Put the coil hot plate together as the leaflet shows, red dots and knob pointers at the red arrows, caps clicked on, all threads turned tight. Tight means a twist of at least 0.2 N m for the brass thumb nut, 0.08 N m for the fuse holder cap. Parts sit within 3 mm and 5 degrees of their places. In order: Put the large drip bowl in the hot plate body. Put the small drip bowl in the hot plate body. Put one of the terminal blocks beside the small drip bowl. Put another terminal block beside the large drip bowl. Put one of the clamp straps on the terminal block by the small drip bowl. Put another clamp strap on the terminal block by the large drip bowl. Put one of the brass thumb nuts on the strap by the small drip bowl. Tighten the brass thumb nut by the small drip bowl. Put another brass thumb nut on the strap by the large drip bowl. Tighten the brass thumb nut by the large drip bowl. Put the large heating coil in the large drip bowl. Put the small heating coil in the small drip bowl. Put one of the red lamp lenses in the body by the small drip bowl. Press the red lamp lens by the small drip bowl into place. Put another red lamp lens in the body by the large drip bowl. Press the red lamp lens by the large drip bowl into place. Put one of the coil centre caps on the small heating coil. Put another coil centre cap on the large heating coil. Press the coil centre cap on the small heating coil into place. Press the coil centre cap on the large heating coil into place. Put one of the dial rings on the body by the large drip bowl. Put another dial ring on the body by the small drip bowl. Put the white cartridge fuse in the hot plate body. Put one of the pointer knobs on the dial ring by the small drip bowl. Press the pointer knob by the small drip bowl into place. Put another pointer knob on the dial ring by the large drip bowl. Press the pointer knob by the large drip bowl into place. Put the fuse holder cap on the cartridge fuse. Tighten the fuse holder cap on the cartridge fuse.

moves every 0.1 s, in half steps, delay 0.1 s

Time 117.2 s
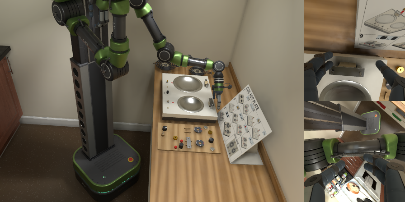C538 R446613532467588534560547435040t500471645i512528646m488528646e467657509 L625769599513599500497500400094t500556645i512445647m488445647e535702636

L492482506
hold
hold
hold
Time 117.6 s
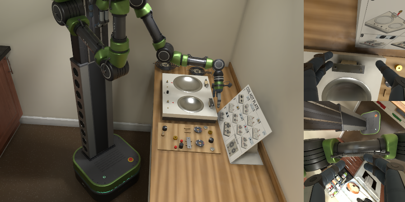C538 R446613532467588534560547435040t500471645i512528646m488528646e467657509 L625766600513599500497500400094t500556645i512445647m488445647e534703637

hold
L498488486500502500500
L500482466
L501486424500504502500
L501502386500504504500
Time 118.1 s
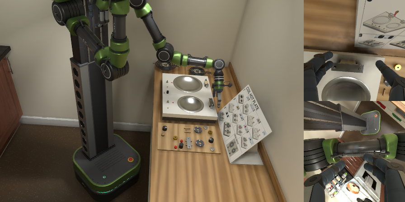C538 R446613532467588534560547435040t500471645i512528646m488528646e467657509 L625765597512599500496500400094t500556645i512445647m488445647e535702635

L493516354500504504500
L481526336500502506500
L462530330500500506500
L444532330500496506500
